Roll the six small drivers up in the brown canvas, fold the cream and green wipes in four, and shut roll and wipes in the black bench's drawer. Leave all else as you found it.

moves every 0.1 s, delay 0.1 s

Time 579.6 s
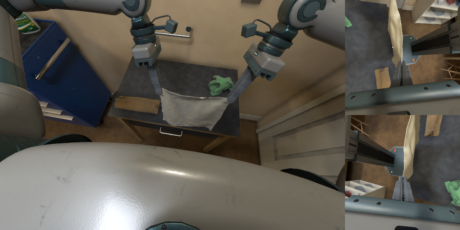C565 R552604312474592470515534593002e645556296 L487607323515592464486466407002e392539344

R501508508502500500500 L501508507502500499500
R501510510502500500500 L502510510
R501511511502500500500 L501511511
R501512511502500500500 L501512512502500500500
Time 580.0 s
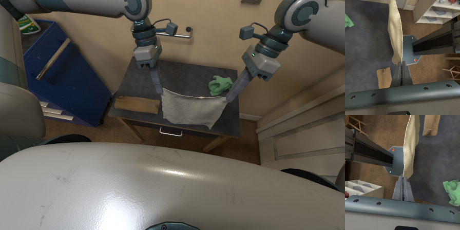C565 R552608316474592472515533593002e644558297 L488610326516592465485467407002e392541344

R502512513503500499500 L502512513503500500500
R502512514 L502512514
R503512516503500499500 L503512516503500500500
R503513518503500499500 L503513518504500500500
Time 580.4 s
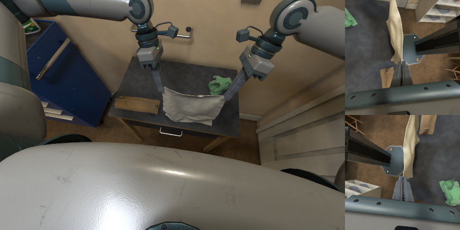C565 R553612320475593474515530594002e644560297 L488614330516593467485470406002e393542345

R503512520504500499500 L503512520504500500500
R503512521504500498500 L503512521504500500500
R503512521504500498500 L503512521504501500500
R503513521504500498500 L503513520504500500500
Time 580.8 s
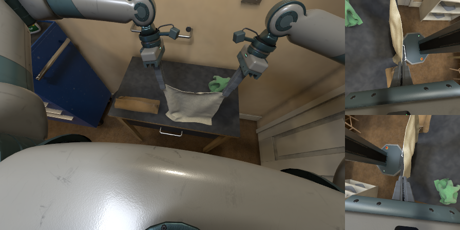C565 R554616327476594477515527595002e642562298 L490619337516594471485473405002e395545346

R503516522505500499500 L503516522505500500500e509505504
R504519523505500499500 L503519523506500500500e509505504
R504522524506500498500 L504521524507500500500
R504524524506500498500 L504522524507500500500
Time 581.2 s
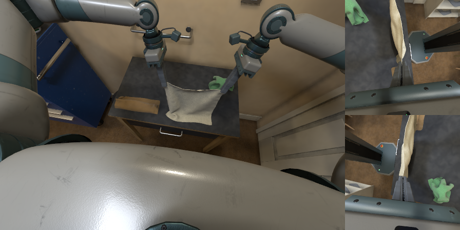C565 R556624336478596482515521597002e640565300 L491626346516596477485479403002e398547347

R503524525507500498500 L504523525507500500500
R503523525507500498500 L503523525506500500500
R504523524507500498500 L504523525506500500500
R504524524507500498500 L504523525507500499500
